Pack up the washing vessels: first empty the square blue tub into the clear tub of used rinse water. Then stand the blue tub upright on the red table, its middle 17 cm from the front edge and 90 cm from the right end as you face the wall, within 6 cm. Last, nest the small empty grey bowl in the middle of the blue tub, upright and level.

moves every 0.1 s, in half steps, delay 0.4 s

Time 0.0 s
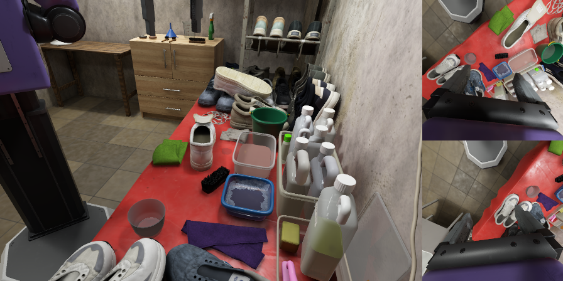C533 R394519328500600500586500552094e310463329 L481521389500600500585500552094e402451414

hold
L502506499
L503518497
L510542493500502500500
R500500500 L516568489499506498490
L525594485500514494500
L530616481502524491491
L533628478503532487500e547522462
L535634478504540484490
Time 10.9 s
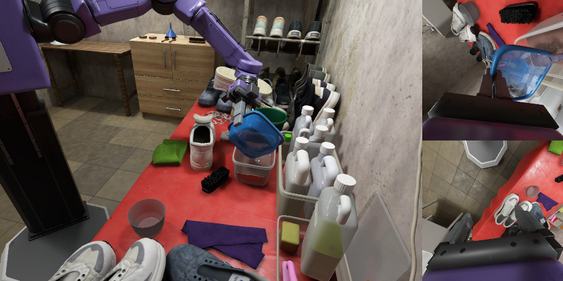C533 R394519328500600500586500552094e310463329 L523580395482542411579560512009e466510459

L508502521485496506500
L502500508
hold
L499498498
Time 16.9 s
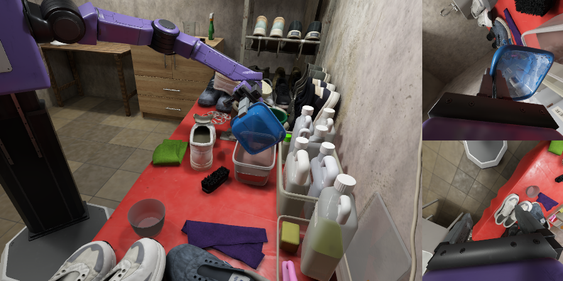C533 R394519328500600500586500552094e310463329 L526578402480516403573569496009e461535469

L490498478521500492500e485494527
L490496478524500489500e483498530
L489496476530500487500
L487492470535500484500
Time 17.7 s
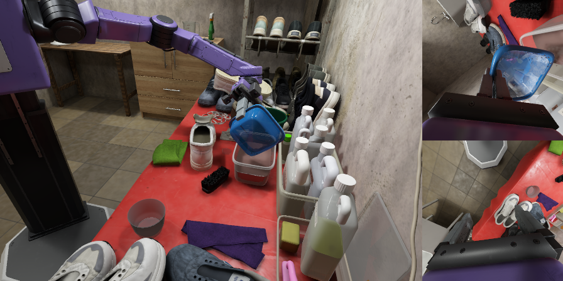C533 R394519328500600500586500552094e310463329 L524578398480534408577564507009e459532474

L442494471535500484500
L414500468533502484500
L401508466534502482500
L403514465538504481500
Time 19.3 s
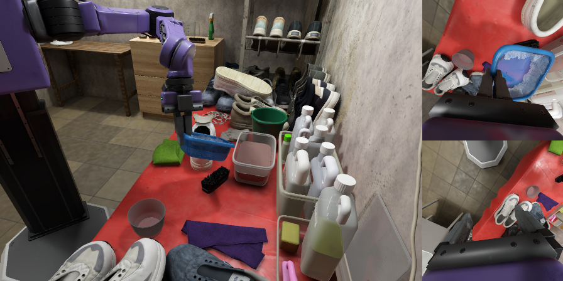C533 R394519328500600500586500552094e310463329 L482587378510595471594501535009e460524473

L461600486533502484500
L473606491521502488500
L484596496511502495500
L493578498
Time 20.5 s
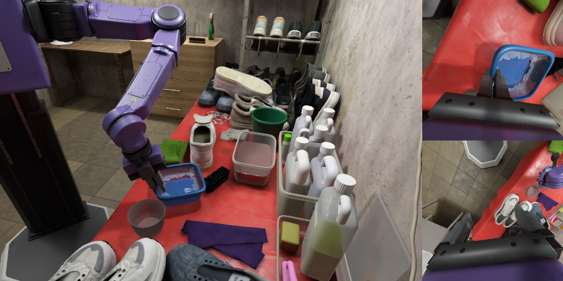C533 R394519328500600500586500552094e310463329 L468621372527596508592472527009e472525437

hold
hold
hold
hold
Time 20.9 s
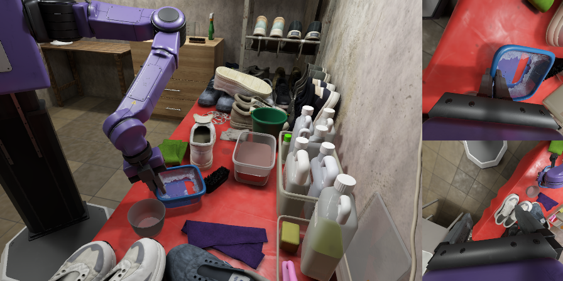C533 R394519328500600500586500552094e310463329 L468622372527596508592472527009e472525437

hold
hold
hold
hold
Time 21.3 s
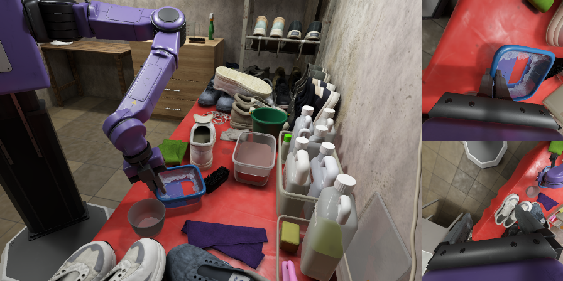C533 R394519328500600500586500552094e310463329 L468622372527596508592472527009e472525437

hold
hold
hold
hold
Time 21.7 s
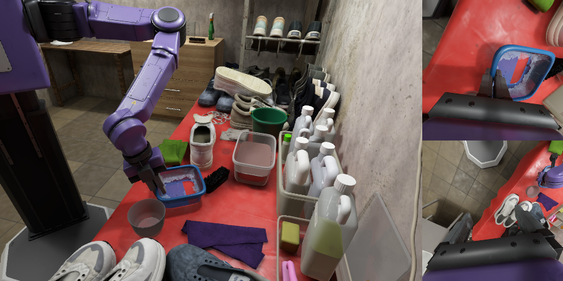C533 R394519328500600500586500552094e310463329 L468622372527596508592472527009e472525437

hold
hold
hold
hold
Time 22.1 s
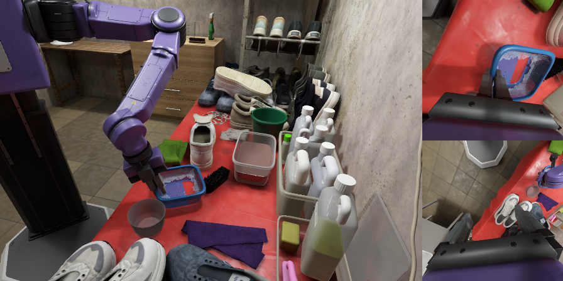C533 R394519328500600500586500552094e310463329 L468622372527596508592472527009e472525437

hold
hold
hold
hold
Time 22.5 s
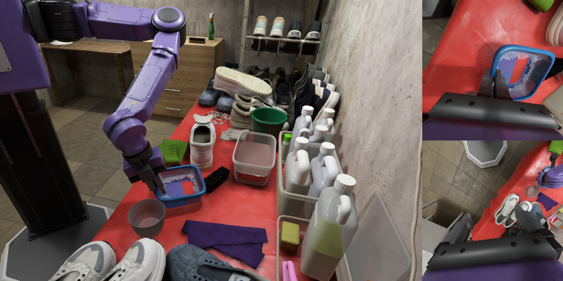C533 R394519328500600500586500552094e310463329 L468622372527596508592472527009e472525437

hold
hold
hold
L500500500500500500521
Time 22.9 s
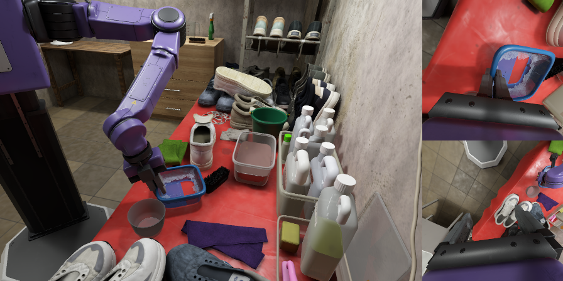C533 R394519328500600500586500552094e310463329 L468622372527596508592472527009e472525437

hold
hold
hold
L498496499
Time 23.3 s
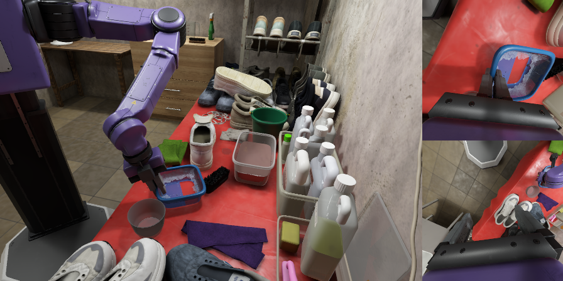C533 R394519328500600500586500552094e310463329 L468622372527596508592472527011e472525437

L496488499
L491472496
L486448496500502500500
L481432491500508500500
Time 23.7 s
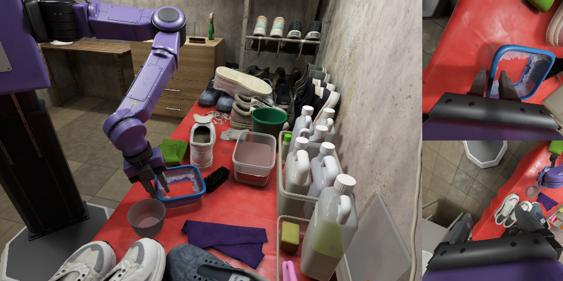C533 R394519328500600500586500552094e310463329 L468622372527596508592472527030e472525437

L477432486501522504500
L478442481502534506500
L481458476502542506500
L482468472502544506500
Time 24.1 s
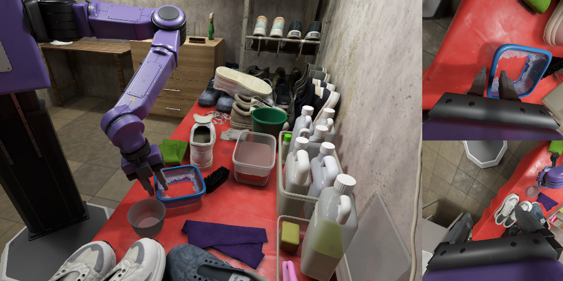C533 R394519328500600500586500552094e310463329 L466617372527596507592472526030e472523439

L483476468500546506500
L481482464500546508503e502500491
L481488462500546508500e503504487
L481492462502546508500
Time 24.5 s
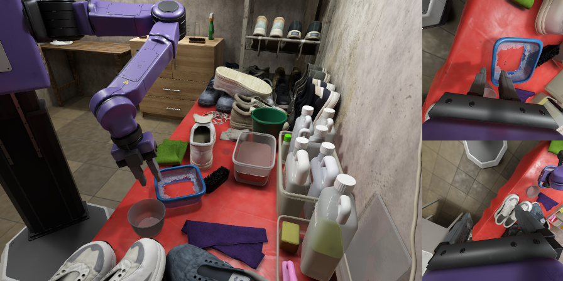C533 R394519328500600500586500552094e310463329 L463608369525597503596475509030e472520440

L482494459500546508500
L482496459500544508500
L481498455500542506500
L482498457500536506500
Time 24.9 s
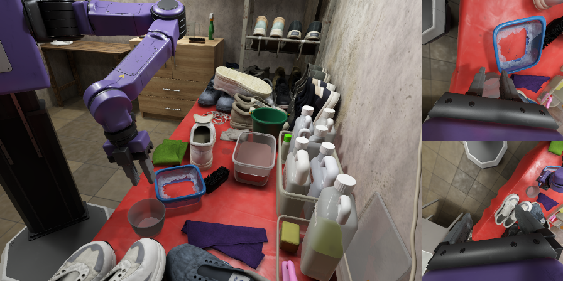C533 R394519328500600500586500552094e310463329 L459605363521598498596479484033e472520438

L485498461501526504500
L487498468501514502500
L492500479500506500500
L495500491
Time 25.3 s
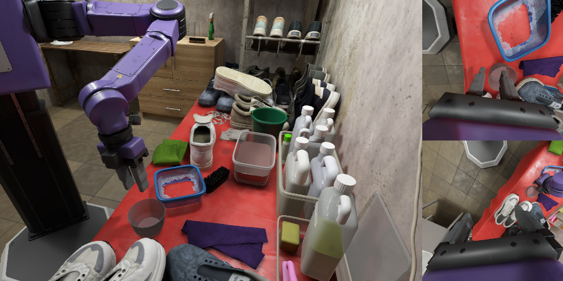C533 R394519328500600500586500552094e310463329 L456604356516598493590483461033e472520434

hold
hold
hold
hold
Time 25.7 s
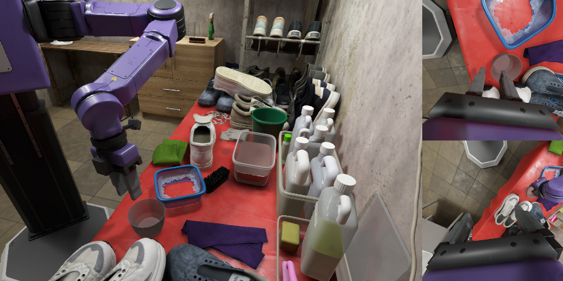C533 R394519328500600500586500552094e310463329 L454604351514599493587484453033e472520430

hold
hold
hold
hold
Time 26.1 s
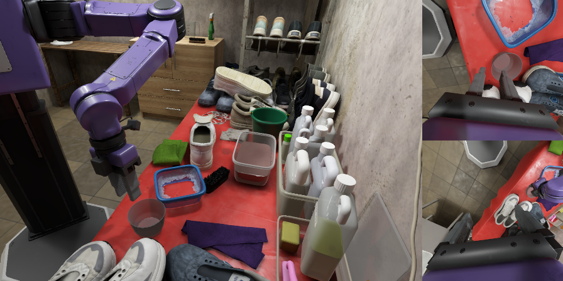C533 R394519328500600500586500552094e310463329 L454604351514599492587484453033e472520430

hold
hold
hold
hold
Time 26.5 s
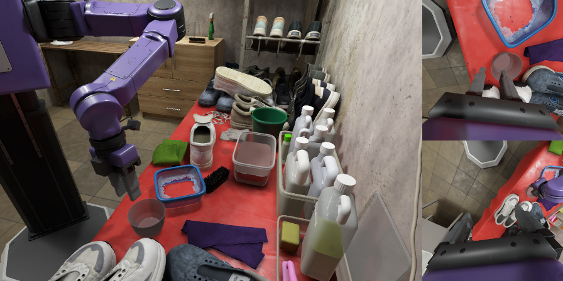C533 R394519328500600500586500552094e310463329 L454604351514599492587484453033e472520430

hold
hold
hold
hold
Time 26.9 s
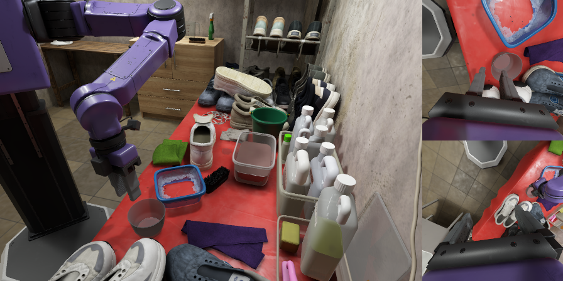C533 R394519328500600500586500552094e310463329 L454604351514599492587484453033e472520430

hold
hold
hold
hold
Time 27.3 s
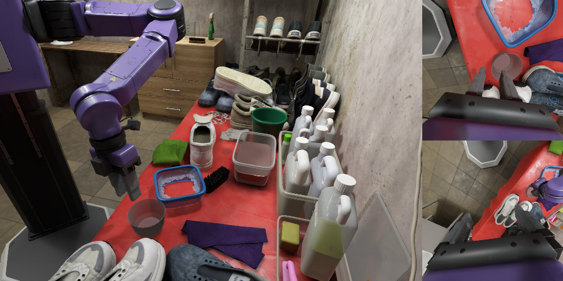C533 R394519328500600500586500552094e310463329 L454604351514599492587484453033e472520430

hold
hold
hold
hold
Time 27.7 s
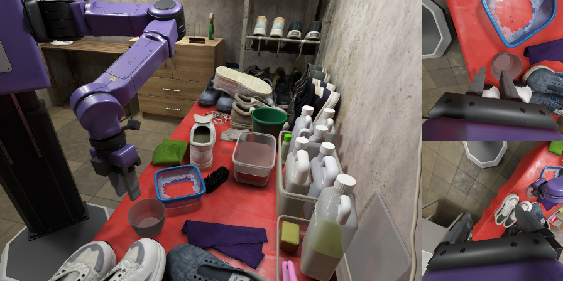C533 R394519328500600500586500552094e310463329 L454604351514599492587484453033e472520430

hold
hold
hold
hold
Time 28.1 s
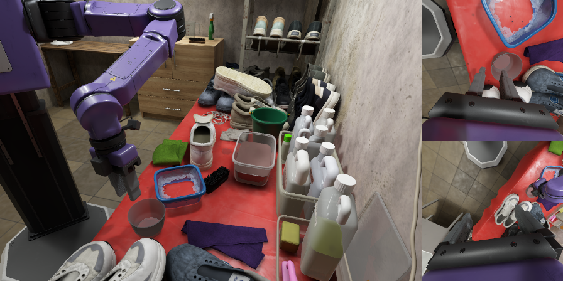C533 R394519328500600500586500552094e310463329 L454604351514599492587484453033e472520430

hold
hold
hold
hold
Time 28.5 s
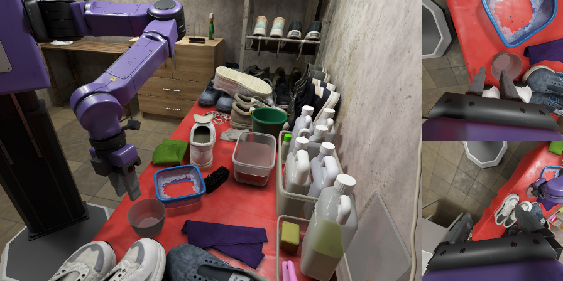C533 R394519328500600500586500552094e310463329 L454604351514599492587484453033e472520430

hold
hold
hold
hold
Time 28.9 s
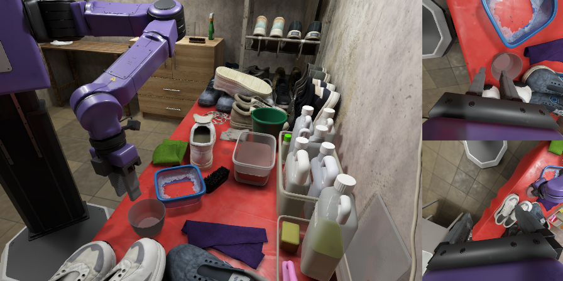C533 R394519328500600500586500552094e310463329 L454604351514599492587484453033e472520430

hold
hold
hold
hold
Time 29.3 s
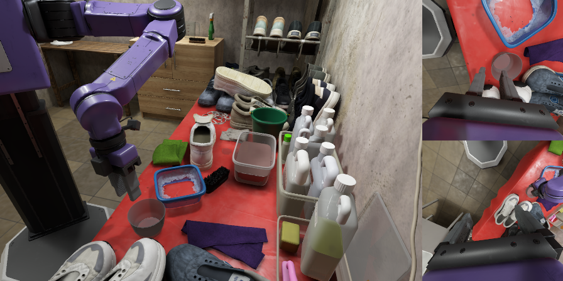C533 R394519328500600500586500552094e310463329 L454604351514599492587484453033e472520430

hold
hold
hold
hold
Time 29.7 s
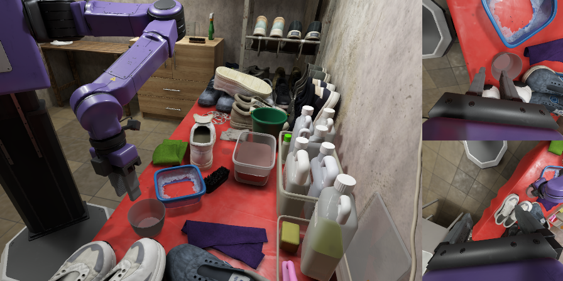C533 R394519328500600500586500552094e310463329 L454604351514599492587484453033e472520430

hold
hold
hold
L502508499
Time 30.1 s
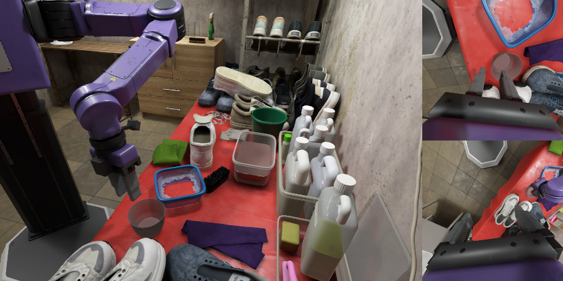C533 R394519328500600500586500552094e310463329 L454604351514599492587484453033e472520430

L504520499
L505538496
L505552495e499524488
L505554495
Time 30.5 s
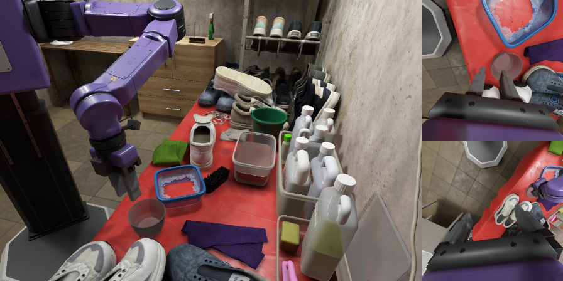C533 R394519328500600500586500552094e310463329 L454604351514599492587484453033e472520430

L505548496
L505538496
L504528499
L501518498
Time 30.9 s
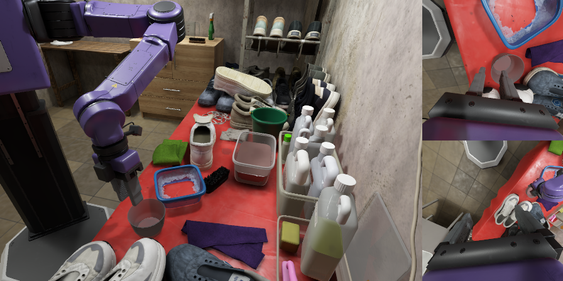C533 R394519328500600500586500552094e310463329 L455610351514599493587484453033e471523427

hold
L500502500
L500500500500500500494
hold
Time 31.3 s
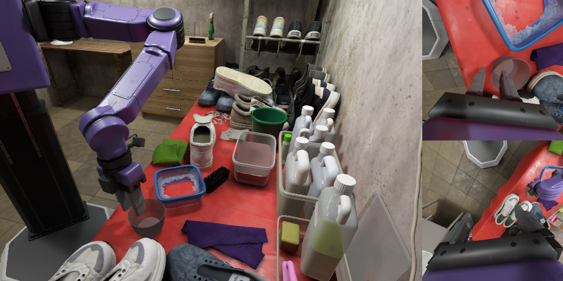C533 R394519328500600500586500552094e310463329 L456617350514599492587484453033e471525426

L500498500500500500494
L500498500500500500494
L500498500500500500494
L500500500500500500494
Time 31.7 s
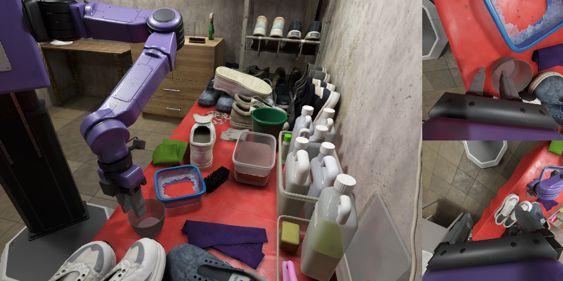C533 R394519328500600500586500552094e310463329 L456617350514599492587484453027e471525425

L500500500500500500494
L500500500500500500494
L498500501500500500496
L498500501500500500497
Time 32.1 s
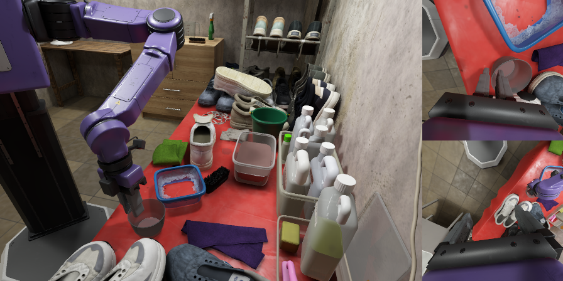C533 R394519328500600500586500552094e310463329 L456617350514599492587484453015e471525426

hold
L500500500
L500500500500500500497
hold
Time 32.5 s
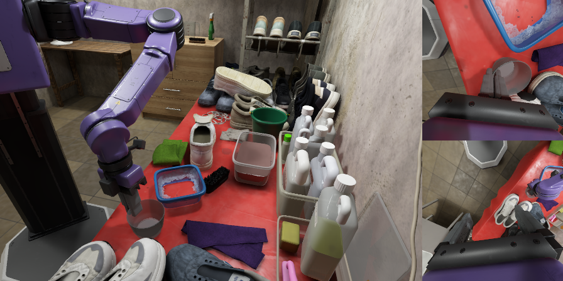C533 R394519328500600500586500552094e310463329 L456617350514599492587484453006e471525426

hold
L500500500500500500504
hold
hold
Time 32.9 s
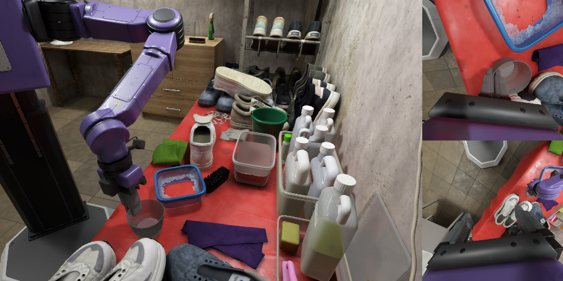C533 R394519328500600500586500552094e310463329 L456617350514599492587484453005e471525425

hold
L500490500
L500478500
L501454502
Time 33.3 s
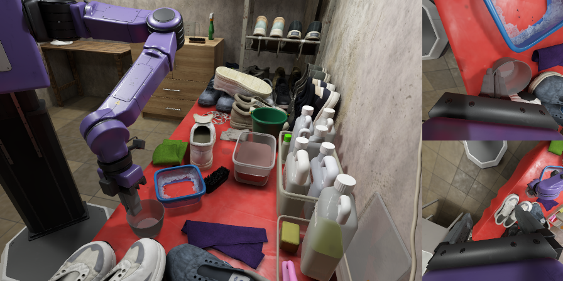C533 R394519328500600500586500552094e310463329 L456617350514599492587484453005e471525425

L502434506
L510418520
L520416542e502480572
L532436568
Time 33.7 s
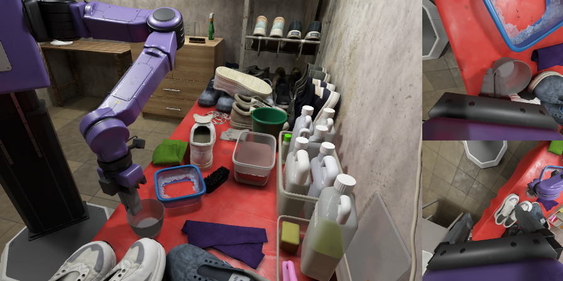C533 R394519328500600500586500552094e310463329 L456615350514599492587484453005e471524426

L542462588500502500500
L549486600
L552500602
L548504597
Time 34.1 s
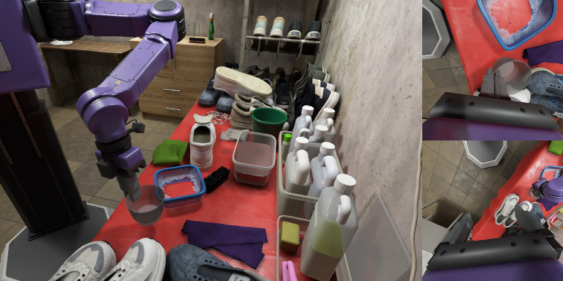C533 R394519328500600500586500552094e310463329 L458603354514599492587484453005e472520436

L541506586
L532504568
L522504548
L511502526
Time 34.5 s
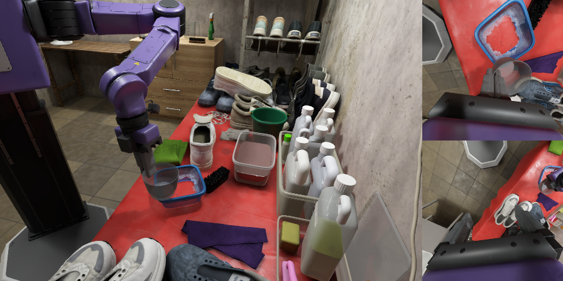C533 R394519328500600500586500552094e310463329 L466600369514599491586483452005e469521456

hold
hold
hold
hold
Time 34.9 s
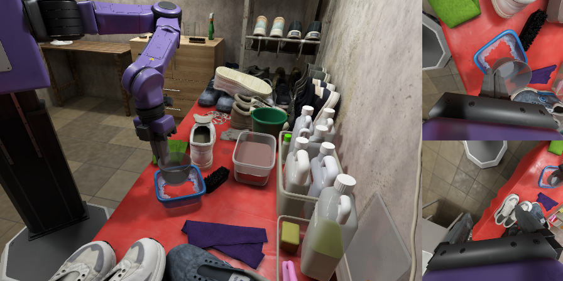C533 R394519328500600500586500552094e310463329 L471601380514599492586483452005e465523465

hold
hold
hold
hold
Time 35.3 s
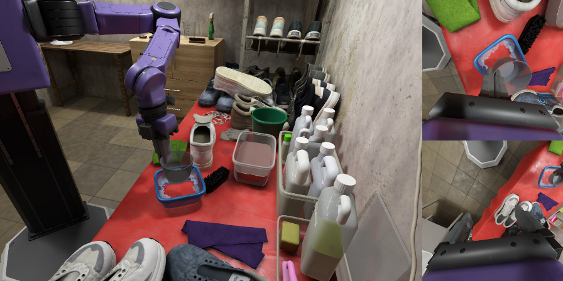C533 R394519328500600500586500552094e310463329 L472601381514599492586484452005e465523466

hold
L500500500
hold
hold
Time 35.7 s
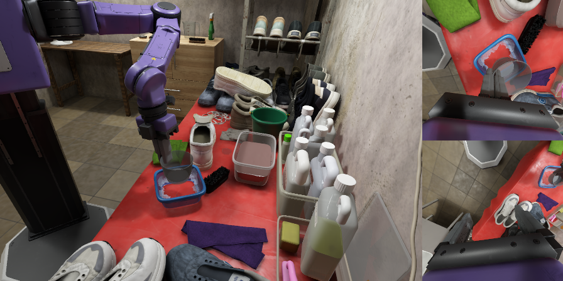C533 R394519328500600500586500552094e310463329 L472601381514599492586484452005e465523466

hold
hold
hold
hold
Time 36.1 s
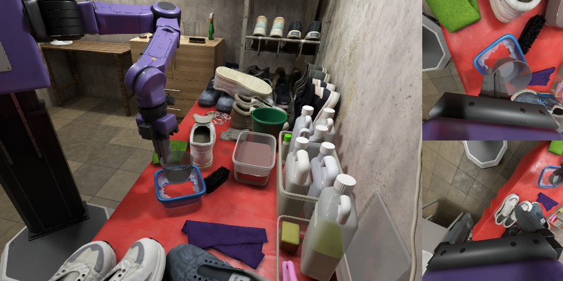C533 R394519328500600500586500552094e310463329 L472601381514599492586484452005e465523466

hold
hold
hold
hold
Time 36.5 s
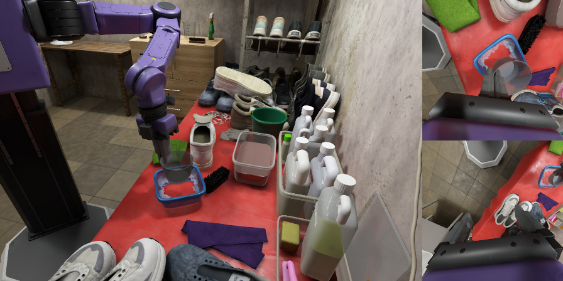C533 R394519328500600500586500552094e310463329 L472601381514599492586484452005e465523466

hold
hold
hold
hold
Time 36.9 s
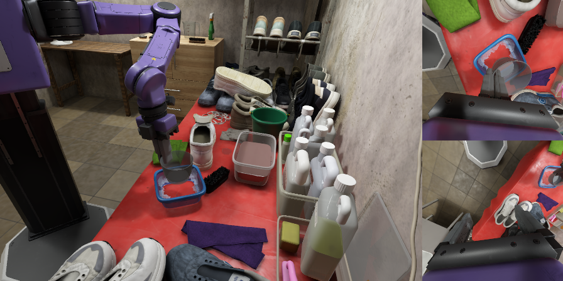C533 R394519328500600500586500552094e310463329 L472601381514599492586484452005e465523466

hold
hold
hold
hold
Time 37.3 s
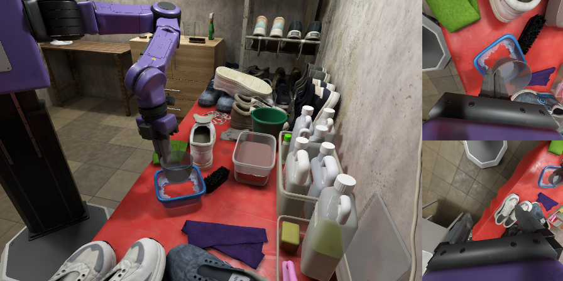C533 R394519328500600500586500552094e310463329 L472601381514599492586484452005e465523466

hold
hold
hold
hold
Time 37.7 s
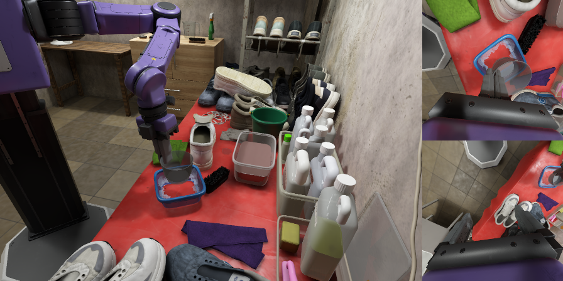C533 R394519328500600500586500552094e310463329 L472601381514599492586484452005e465523466

hold
hold
hold
hold
